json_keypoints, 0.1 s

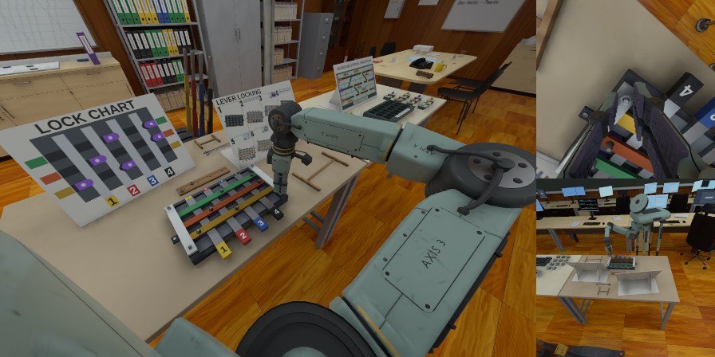R 642 190 69, 0 0 -100, -98 -22 0, 19. Base. Camera 230 37 514, 65 32 -68, 44 -90 0
{"arm": {"points": [642.0, 189.8, 189.0, 661.1, 193.9, 69.0, 623.1, 185.3, 69.0]}, "base": [0.0, 0.0, 0.000]}

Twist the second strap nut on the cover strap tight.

{"arm": {"points": [641.9, 189.7, 189.0, 665.0, 194.6, 69.0, 618.9, 184.5, 69.0]}, "base": [-0.1, 0.0, 0.000]}
